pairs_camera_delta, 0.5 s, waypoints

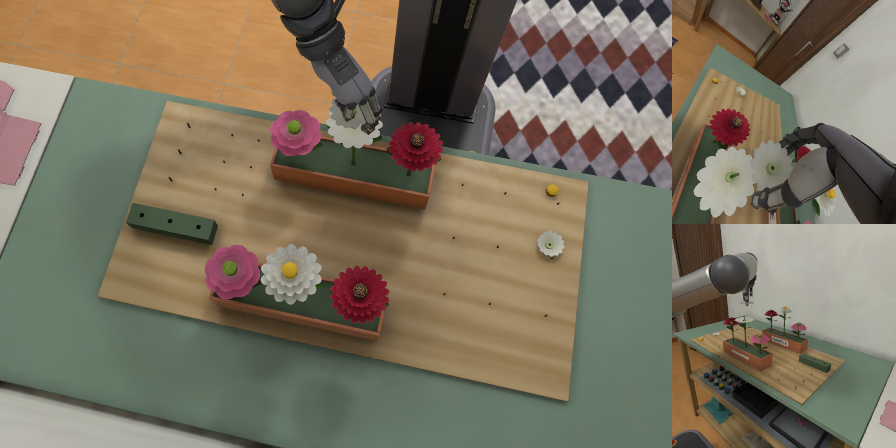R 26 -171 875, 1 33 94, 64 72 -26, 60, tips 12 1 105, 20 72 105, 5 74 105, -9 35 51. Base. Camera 1859, -1 -32 -95

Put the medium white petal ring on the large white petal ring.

position x=+5 y=-4 z=+45 grip=-16 thumb thumb_x=+0 thumb_y=+3 thumb_z=+0 index index_x=+0 index_y=-2 index_z=+0 middle middle_x=+0 middle_y=-2 middle_z=+0 ring ring_x=+0 ring_y=+0 ring_z=+0 | base forward=+0 left=+0 turn_left=+0.0
